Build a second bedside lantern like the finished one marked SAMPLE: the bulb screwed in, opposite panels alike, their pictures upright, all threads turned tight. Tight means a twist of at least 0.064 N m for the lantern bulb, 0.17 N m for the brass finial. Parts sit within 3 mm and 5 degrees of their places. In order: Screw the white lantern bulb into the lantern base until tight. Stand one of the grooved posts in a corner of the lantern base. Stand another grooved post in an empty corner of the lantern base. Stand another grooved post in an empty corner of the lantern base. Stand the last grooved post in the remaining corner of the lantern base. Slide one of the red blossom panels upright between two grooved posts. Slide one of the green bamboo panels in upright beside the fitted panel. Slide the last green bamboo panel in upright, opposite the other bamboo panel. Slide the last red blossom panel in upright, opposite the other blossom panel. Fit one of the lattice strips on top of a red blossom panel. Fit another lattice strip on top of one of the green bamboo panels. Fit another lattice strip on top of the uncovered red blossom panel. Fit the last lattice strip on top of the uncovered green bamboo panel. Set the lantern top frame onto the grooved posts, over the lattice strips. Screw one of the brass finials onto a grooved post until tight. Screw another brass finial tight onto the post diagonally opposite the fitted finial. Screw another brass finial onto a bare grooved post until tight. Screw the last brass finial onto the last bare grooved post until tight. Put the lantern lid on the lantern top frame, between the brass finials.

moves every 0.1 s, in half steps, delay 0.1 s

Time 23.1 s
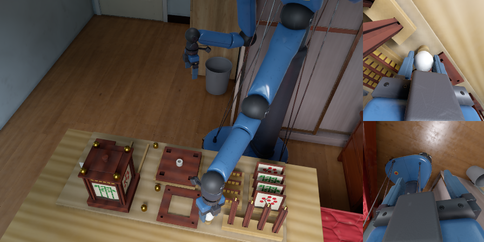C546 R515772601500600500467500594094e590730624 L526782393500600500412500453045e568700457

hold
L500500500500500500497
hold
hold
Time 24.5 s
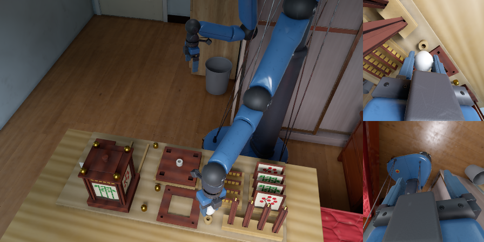C546 R515759601500600500467500594094e589721624 L526769393500600500412500453042e568691458

R500460500e500460500 L500460500e499460502
R500462500e500460500 L499460502e500460500
R499462502e500460500 L499460502e500460500
R499462502e500460500 L500462500e500460500
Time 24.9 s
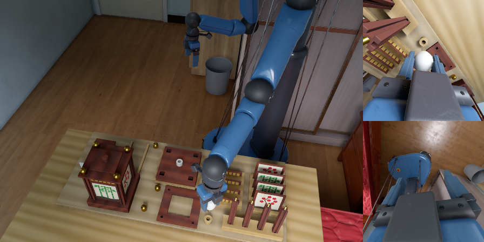C546 R515750601500600500467500594094e589712624 L526760393500600500412500453042e568682458

R500462500e500460500 L500462500e500460500
R500466500e502460501 L500466500e499458497
R500478500e504464501 L500476500e497460497
R502490501 Le499478497
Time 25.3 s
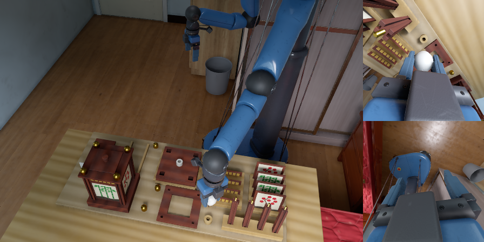C546 R515742601500600500467500594094e589703624 L526752393500600500412500453042e568673458

R502498501
hold
hold
hold
R500498500 L497500508500494500500
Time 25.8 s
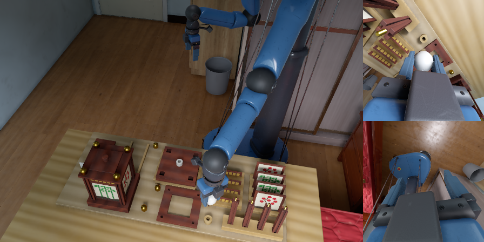C546 R515742601500600500467500594094e590701624 L526752393500600500412500453042e568670457

L494502517500488500500
L486506533500480500500
L481510548500470500500
L473512565500458500500
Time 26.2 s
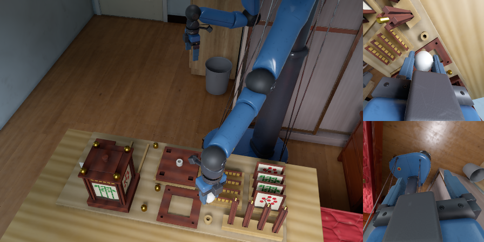C546 R515742601500600500467500594094e590701624 L524752397500600500416500445042e568674461

L466516577500450500500
L460520588500444500500
L461520590500442500500
L461518590500442500500
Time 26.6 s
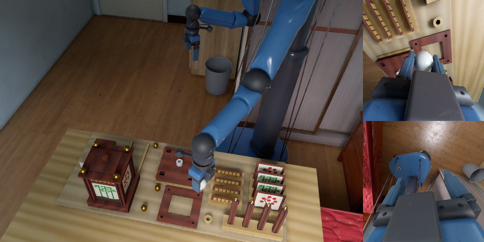C546 R515742601500600500467500594094e590701624 L517756413500600500442500418042e568683473

L461518590500440500500
L459520591500440500500
L459520591500440500500
L463518585500444500500
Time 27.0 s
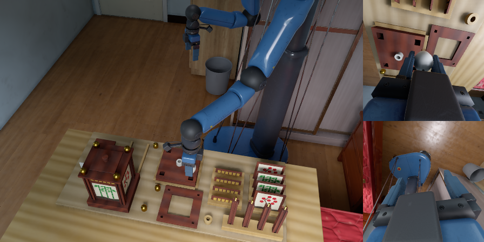C546 R515742601500600500467500594094e590701624 L508760434500600500484500401042e568689485

L466516577502448501500
L473514565502458501500
L478510549499468502500
L487512529499480502500
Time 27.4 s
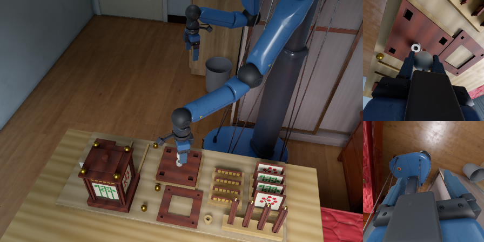C546 R515742601500600500467500594094e590701624 L500764451501600500523500403042e567691492

L495512515500490500500
L498508506
hold
hold
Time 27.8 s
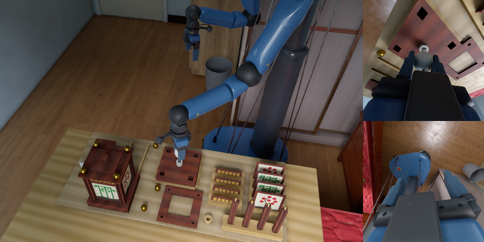C546 R515742601500600500467500594094e590701624 L498767455500600499533499405042e566691494

hold
L501500498502500501500
L499504496
L499506496
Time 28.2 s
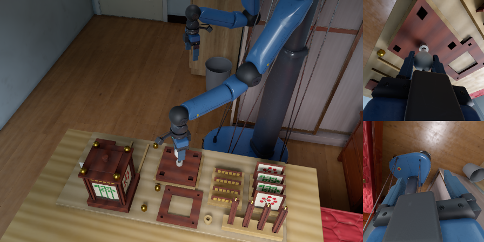C546 R515742601500600500467500594094e590701624 L498767455500600500533500405042e566691494

L501506498
L500508500
L500508500
L500508500
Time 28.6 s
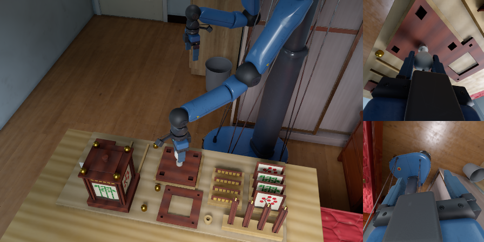C546 R515742601500600500467500594094e590701624 L498769454500600500532500405042e566691493

L500508500
L500508500
L500508500
hold
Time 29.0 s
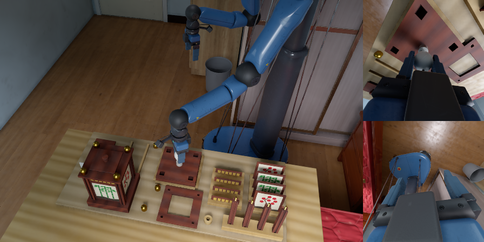C546 R515742601500600500467500594094e590701624 L498771455500600500532500405042e565690493

hold
L500500500499538502500
L500500500499576502500
L500500500500598500500
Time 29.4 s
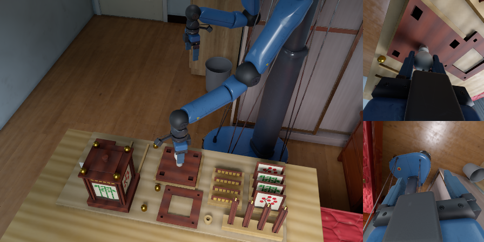C546 R515742601500600500467500594094e590701624 L498771455499600500513500401042e565690493

L500500500500610500500
L501500498500614500500
L501500498500616500500
L501500498499616502500
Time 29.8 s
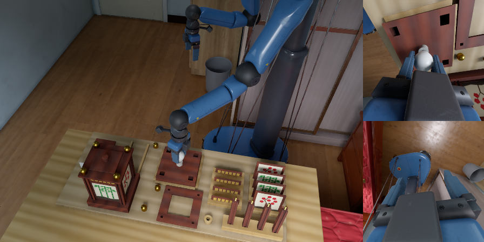C546 R515742601500600500467500594094e590701624 L498771455500600501435500424042e565690493

L501500498499616502500
L501500498500616500500
L501500498500616500500
L501500498499614502500
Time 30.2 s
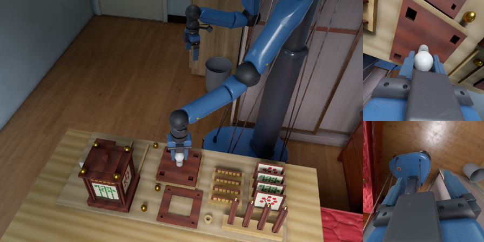C546 R515742601500600500467500594094e590701624 L498771455500600501400500504042e565690493

L499500497499614502500
L499500497499616502500
L498500499499616502500
L498500499499616502500
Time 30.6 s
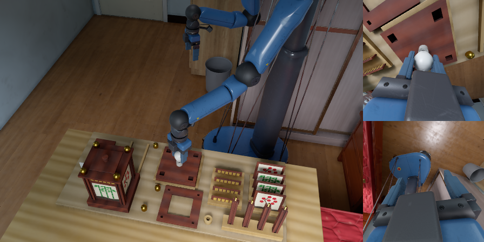C546 R515742601500600500467500594094e590701624 L498771455500600501440499580042e565690493

L498500499499616502500
L498500499500616500500
L500500500500616500500
L500500500499616502500
